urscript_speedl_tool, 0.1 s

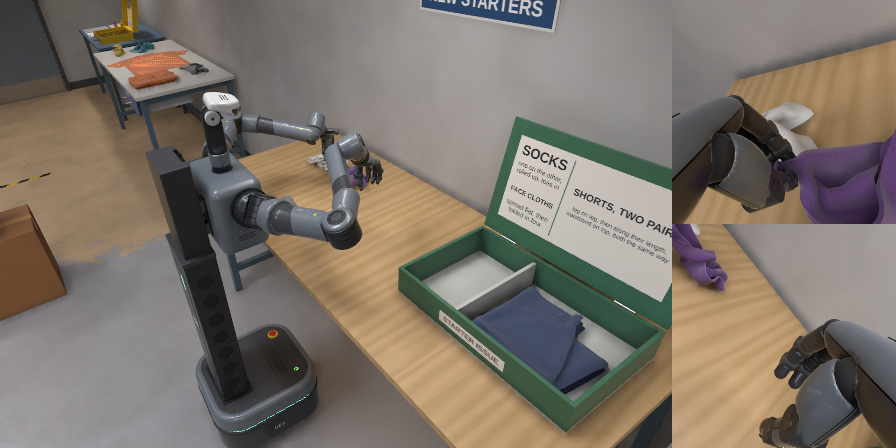R 56 825 1468, -1 100 0, 56 0 83, 42, tips 17 17 124, 26 76 125, 6 76 124, -15 77 121. L -89 944 1978, 0 100 0, -24 0 -97, 1, tips 17 -41 122, 25 -59 124, 6 -58 123, -13 -53 121. Base. Camera 1076, -3 56 83, 100 6 0

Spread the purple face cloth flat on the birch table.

speedl(in_tool([0.000, 0.000, 0.000, 0.00, 0.00, 0.00]), a=5) # right
rq_move(142) # right
set_thumb([0.000, 0.000, 0.000]) # right
set_index([0.000, 0.000, 0.000]) # right
set_middle([0.000, 0.000, 0.000]) # right
set_ring([0.000, 0.000, 0.000]) # right
speedl(in_tool([0.056, 0.026, -0.161, -0.03, -0.02, 0.19]), a=5) # left
rq_move(255) # left
set_thumb([0.000, 0.000, 0.000]) # left
set_index([0.000, 0.000, 0.000]) # left
set_middle([0.000, 0.000, 0.000]) # left
set_ring([0.000, 0.000, 0.000]) # left
set_base([0.000, 0.000, 0.00])
